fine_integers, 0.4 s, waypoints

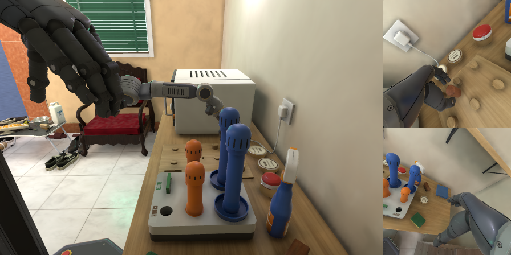R 290 -270 413, 0 0 -100, 90 -44 0, 96, tips 15 -12 123, 21 106 124, 4 106 125, -13 107 122, -28 104 102. L 688 155 67, 0 0 -100, -94 34 0, 41, tips 15 -19 124, 23 -75 125, 6 -75 125, -10 -40 66, -21 -39 60. Base. Camera 384 -543 488, 18 89 -43, 98 -20 0
28989,-26972,41262,-26604,-16630,-24,9600,1494,-1208,12305,2111,10567,12423,395,10634,12532,-1255,10671,12162,-2815,10437,10222,68783,15538,6738,18036,-25719,-9,4148,1480,-1893,12427,2339,-7545,12532,593,-7536,12485,-979,-3986,6577,-2149,-3863,5968,0,0,0

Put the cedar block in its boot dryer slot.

29002,-26997,41255,-26608,-16634,-24,9600,1492,-1200,12307,2112,10562,12425,393,10631,12533,-1256,10666,12164,-2816,10434,10224,68801,15467,5620,18033,-25732,3,3014,1488,-2478,12429,2340,-6755,12532,591,-6893,12486,-984,-3983,6568,-2128,-3859,5975,0,5,-1
